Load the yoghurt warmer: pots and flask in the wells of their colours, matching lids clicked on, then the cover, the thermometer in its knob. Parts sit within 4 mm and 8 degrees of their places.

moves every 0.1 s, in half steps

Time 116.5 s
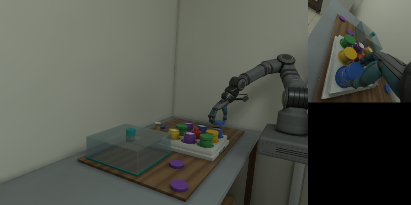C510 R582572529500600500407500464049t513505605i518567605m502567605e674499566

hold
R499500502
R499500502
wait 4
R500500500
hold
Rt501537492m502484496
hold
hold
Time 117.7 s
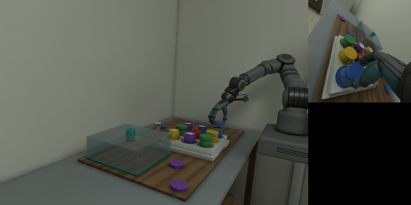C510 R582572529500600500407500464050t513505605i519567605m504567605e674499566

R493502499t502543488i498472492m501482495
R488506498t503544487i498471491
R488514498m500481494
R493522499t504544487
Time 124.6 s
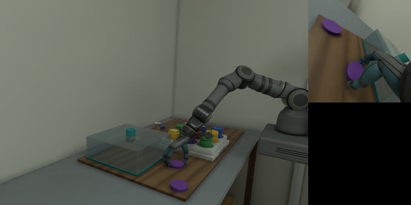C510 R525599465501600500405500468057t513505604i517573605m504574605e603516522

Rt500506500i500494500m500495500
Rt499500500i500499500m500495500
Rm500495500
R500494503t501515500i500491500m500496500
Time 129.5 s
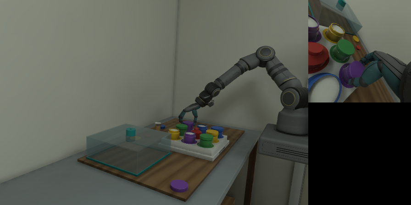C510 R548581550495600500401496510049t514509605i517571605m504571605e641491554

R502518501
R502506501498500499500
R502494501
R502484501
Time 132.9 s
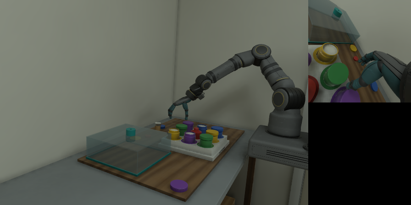C510 R534571541496600499401496510067t513500605i518579605m503579606e629490545

B522542499
B516530499
B507515500
hold
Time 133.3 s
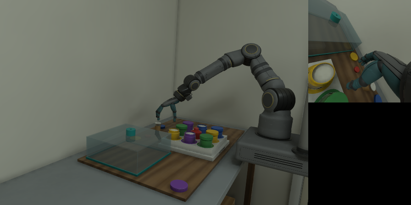C510 R518572532496600499401496510067t513500605i518579605m503579606e616490538

hold
hold
hold
hold
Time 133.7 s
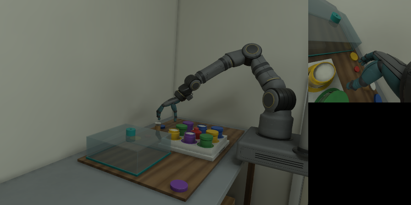C510 R519571533496600499401496510067t513500605i518579605m503579606e617490538

hold
R499500520
R497504544t500498500i500502500m500502500
R494512581
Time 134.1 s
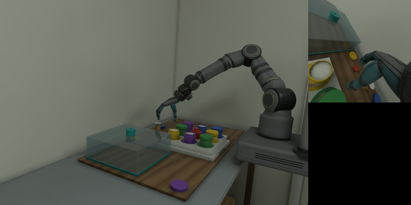C510 R519571535496600499401496510067t513500605i518579605m503579606e617491539

R493522611500500497500i500501500
R489528632
R488534642
R487538643501500498500
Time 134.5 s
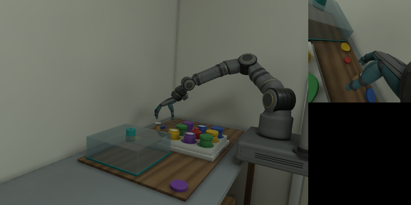C510 R517576555497600499401497510070t513498605i518580605m503581606e618501549

R489540644501500498500
R490542643503500497500e485602542
R491546641
R491552639
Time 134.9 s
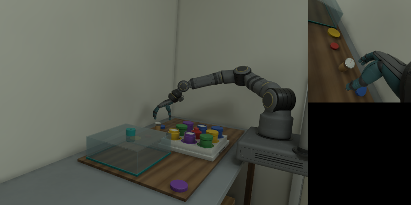C510 R515582577499600500401499510070t513498605i518580605m503581606e616516556

R492556631500500497500
R492560606
R495556577
R497540544
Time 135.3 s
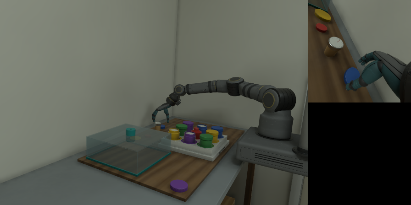C510 R515591593500600499400500510070t513498605i518580605m503581606e609531557

R499522523503500500500
hold
hold
hold
hold
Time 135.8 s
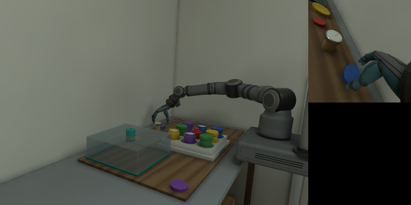C510 R515593595500600500400500510070t513498605i518580605m503581606e607533556

R500508500
R499520502
R499530502
R499532502t500501500i500498500m500498500
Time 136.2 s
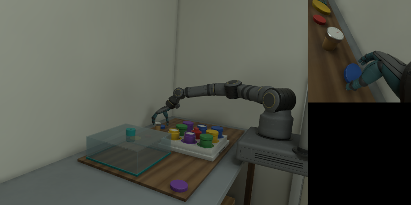C510 R514596595500600500400500510070t513498605i518580605m503581606e607535556

R500524500t500504500i500496500m500495500
R500516500i500496500
Ri500496500m500495500
Rt500503500i500496500m500495500
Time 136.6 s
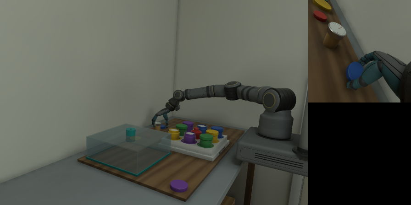C510 R514599595500600500400500510061t513502605i518576605m503575606e606536556

Rt500503500i500496500m500495500
Ri500496500m500495500
Rt500503500i500496500m500495500
R500496500t499498500i500495500m500499500
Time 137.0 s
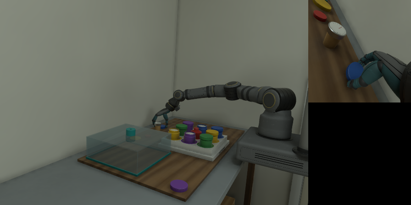C510 R514599595500600500400500510055t513504605i518571605m503571606e606536556

R503480497
R507460495t499500500i501500500m500499500
R520430480500496500500t501517500i500493500m500494499
R536410463500494500500t502532496i499484498m500489498
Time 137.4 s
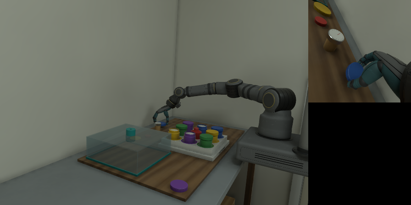C510 R515594594500600500400500510053t513504605i518569606m503570606e608533556

R556406440500490500500t503540491i499476495m500486497e588416519
R573414423500488500500e606414513
R585432407498486499500i499475494m501484496
R592444400498484499500
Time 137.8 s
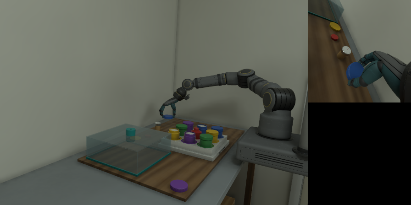C510 R526579582499600501400499503049t513507605i518568605m503569605e623520559

R599458395498482499500t503537490
R598466392498482499500e606440479
R600472390498482499500
R598474392498482499500
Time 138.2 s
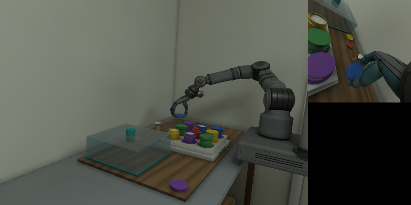C510 R540574566500600501400500494049t514507605i517568605m503569605e639509556

R598476392498482499500
R598478392498482499500
R598482392498482499500e597480456
R596486395498482499500
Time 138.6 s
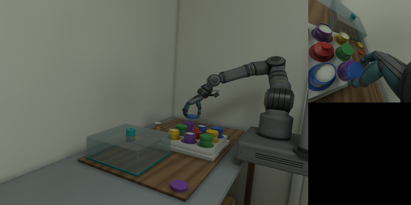C510 R555571550500600501401500485049t514507605i517568605m503569605e654503549

R579494412498486499500
R561504434498488499500
R536510460
R518512479
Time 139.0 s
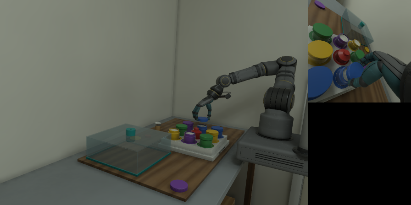C510 R565571539500600501402500479049t514507605i517568605m503569605e664502544

R506510492
hold
hold
R499502502
Rt501537490
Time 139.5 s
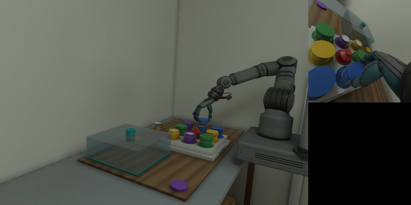C510 R565572539500600500402500479049t514507605i517568605m503569605e665502543

hold
hold
R494502500t503541489i500473493m501484496
R492504501t503544487i499471492m501483495
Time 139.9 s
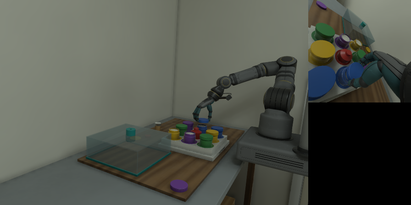C510 R565572539500600500402500479049t513507605i518568605m503569605e665502544

R493514499t504544486m501482495
R494524500t504545486
R497532500
R500534500
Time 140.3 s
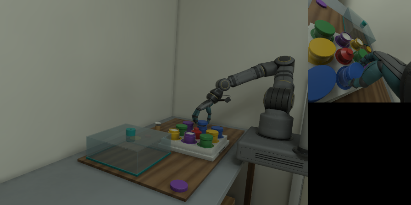C510 R564576539500600500402500479049t512507605i517568605m503569605e663502544

R500532500
R500530500
R499528502
R499526502
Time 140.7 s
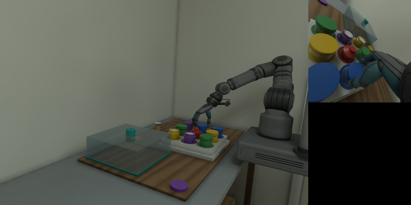C510 R564580538500600500402500479049t513506605i517567605m503568605e661502545

R499526502
R499528502
hold
R500520503
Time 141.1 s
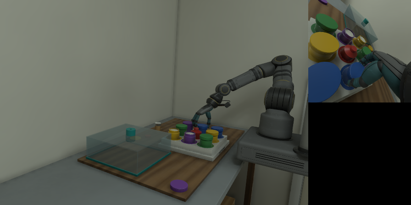C510 R564581538499600500402499479049t514506605i516566605m503567604e660501546

R500508503m501485497
R500494503
R500484503
R500476503
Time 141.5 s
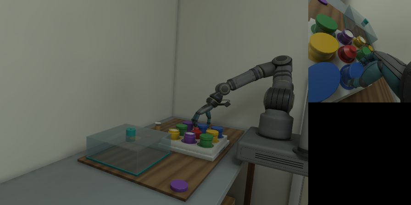C510 R564580538500600500402500479049t514506605i516567605m503568605e660502545

R502476501
hold
hold
hold
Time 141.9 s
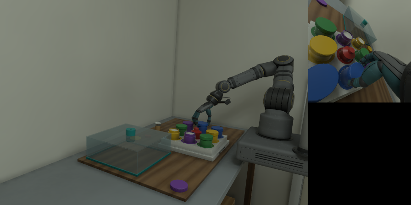C510 R564578538500600500402500479049t514506605i516567605m503568605e662501545

R499498502
hold
hold
R497508500
R498518499t502535492i501478495m501487497
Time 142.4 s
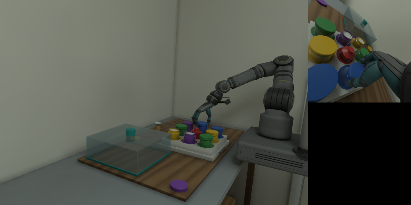C510 R564578539500600500402500479049t514506605i516567605m503568605e661501545

R498520499t500512499i500492499m500496499
R500516500t500499500i499500500m500501500
R499508502t500499500i499501500m500501500
R499500502t500499500i499502500m500502500
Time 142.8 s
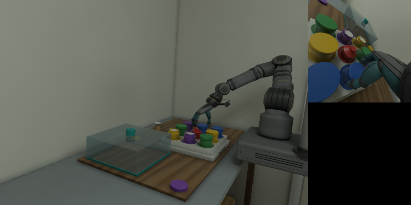C510 R564580538500600500402500479053t514503604i516568605m502569605e660501545

R499482502t500499500i500503500m500503500
R492458501t500495499i500507500m500507500
R472434500500504500500t499492499i501512500m501512500
R444422498500506500500t499492499i501509500m501509500e467482501
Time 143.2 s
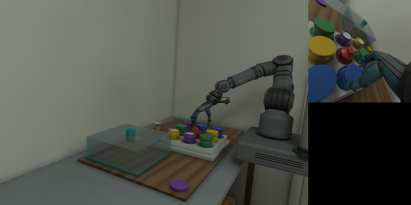C510 R563577539500600500402500479061t514500604i516573605m502574605e661501545

R409440497500510500500t499498500m501504500
R380468494500512500500
R363496492500514500500t500503501
R353512492499516502500
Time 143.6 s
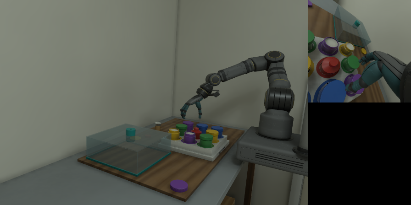C510 R550569538501600500401501484072t513496604i517580605m503580605e646496546

R350518492500516503500
R350522492500516503500e350506492
R350522492502516501500e354520487
R350524492502516501500e359536484
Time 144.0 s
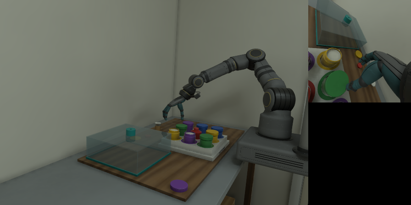C510 R525572537501600499400501493070t513498604i517580605m503580605e623496546

R352526493502516501500e363546477
R352528493502516501500e367558472
R355532493502516501500e371570465
R357542493502516501500e374584457
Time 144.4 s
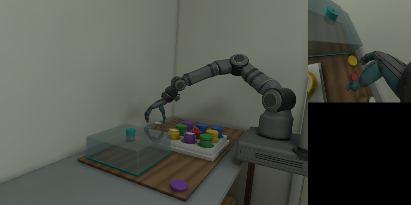C510 R502576536501600499400501501070t513498605i517580605m503580605e602504543

R367560493502516501500e381596450
R383578493502514501500e394606445
R416586495
R447580498503506503500
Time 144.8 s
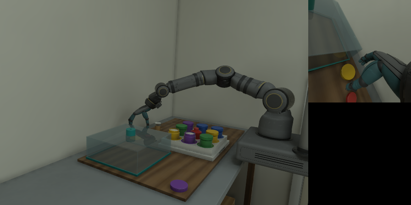C510 R483585534501600499400501508070t513498605i517580605m503580605e585519536

R476558501
hold
hold
R500504503
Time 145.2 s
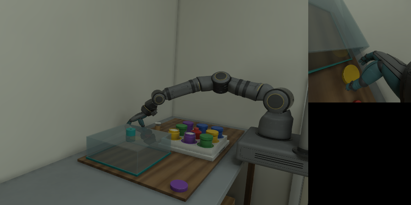C510 R480593534500600500400500510070t513498605i517580605m503580605e582524533

hold
hold
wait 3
R500498503
hold
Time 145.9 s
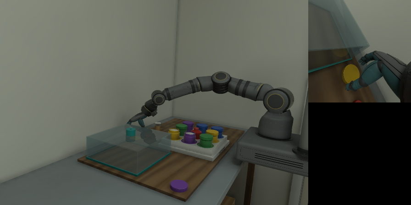C510 R480593535500600500400500510070t513498605i517580605m503580605e582524533

hold
R502498501
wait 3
Re501512508
Re509524518
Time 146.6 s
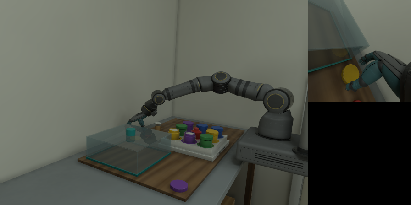C510 R480593535500600500400500510070t513498605i517580605m503580605e582524533

Re509536523
R500500500e509546523
Re509548521
hold
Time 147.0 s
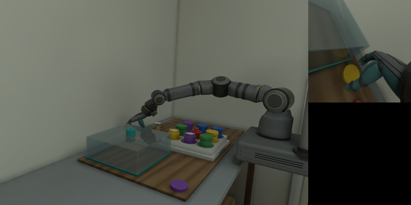C510 R480593535500600500400500510070t513498605i517580605m503580605e583531537

hold
R502498501
hold
hold
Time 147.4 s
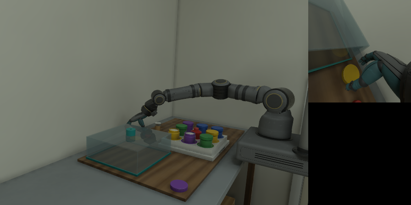C510 R480593535500600500400500510070t513498605i517580605m503580605e584533538

hold
R502508501e500514503
R502520501e499520502
R502530501e500520500
R502534501t500503500i501497500m500497500
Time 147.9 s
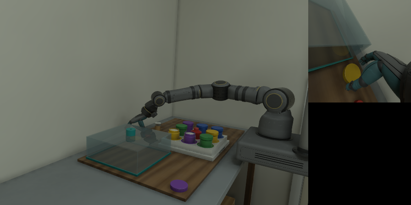C510 R480595535500600500400500510070t513498605i517580605m503580605e584535538

R503526500t500505500i501495500m500495500
R502516501i500495500m500495500
Rt500505500i500495500m500495500
R500502500t500505500i500495500m500495500
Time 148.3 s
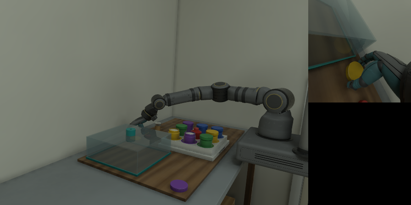C510 R480599535500600500400500510060t513503605i518575605m504575605e584536538

Rt500505500i500495500m500495500
Rt500504500i500495500m500495500
Rt499500500i500499500m500500501
R502496501t500514500i500491500m500496500
